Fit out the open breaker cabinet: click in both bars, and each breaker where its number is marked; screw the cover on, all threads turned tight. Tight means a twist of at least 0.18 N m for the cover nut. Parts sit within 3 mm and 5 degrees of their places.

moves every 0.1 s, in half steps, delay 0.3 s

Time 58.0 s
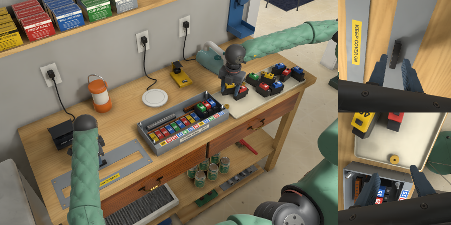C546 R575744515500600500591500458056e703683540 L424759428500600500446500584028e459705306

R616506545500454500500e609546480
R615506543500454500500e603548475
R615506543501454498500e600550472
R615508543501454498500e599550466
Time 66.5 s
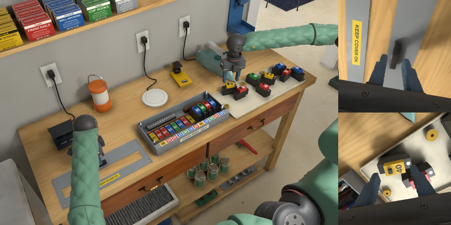C546 R574748539500600500597500523056e702689543 L424759428500600500446500584028e459705306

hold
R502516499
R501536498
R501542498
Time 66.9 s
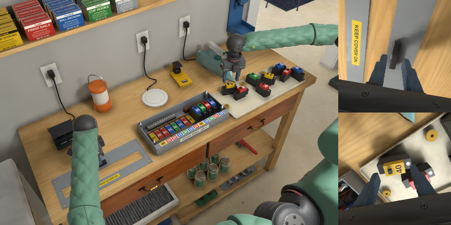C546 R575748539500600500597500523056e702689543 L424759428500600500446500584028e459705306

R504532499500500500476
R504516499
R504504499
hold
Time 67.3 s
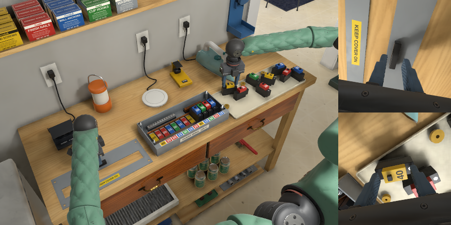C546 R574756539500600500597500523055e701693544 L424759428500600500446500584028e459705306

R502494499
R502474499e487488498
R502446499
R504414499
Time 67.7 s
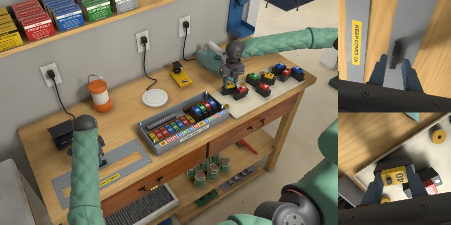C546 R574756539500600500597500523041e701693544 L424759428500600500446500584028e459705306

R498396494500504500500e485462490
R476408474500518500500e459454489
R450428450500536500500e432452489
R428460432500550500500e409458489
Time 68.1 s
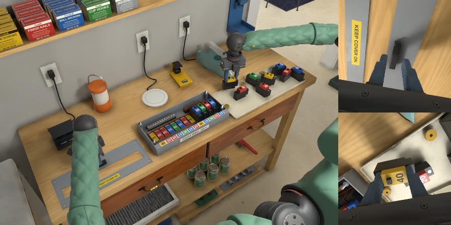C546 R574741539500600500598500522041e701686542 L424759428500600500446500584028e459705306

R416484421500560500500e398460487
R412498414500564500500e389464483
R415498417501562502500e392468480
R415496417501562502500e390468474
